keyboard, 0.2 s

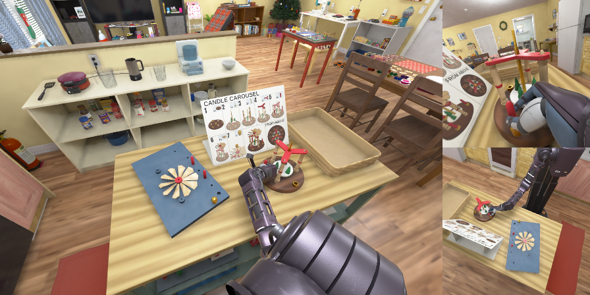R 196 621 525, 0 61 80, 100 0 0, 3, tips 13 28 104, 13 49 105, 5 38 53, -8 36 47, -18 35 43. Base. Head -43 44. Camera 690, 0 70 72, 100 0 0

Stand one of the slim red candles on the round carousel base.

> x3
